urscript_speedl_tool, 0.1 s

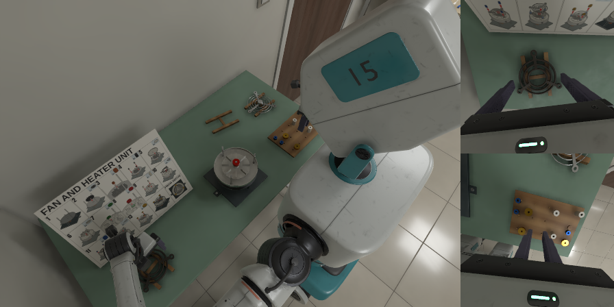R 306 894 681, -1 100 -1, 63 1 78, 27. L -272 937 142, 0 100 0, 58 0 82, 125. Camera 1809, 0 85 52, 100 0 0

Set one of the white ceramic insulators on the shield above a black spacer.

speedl(in_tool([-0.052, 0.157, 0.070, 0.00, 0.00, 0.00]), a=5) # right
rq_move(201) # right
speedl(in_tool([0.000, 0.000, 0.000, 0.00, 0.00, 0.00]), a=5) # left
rq_move(6) # left
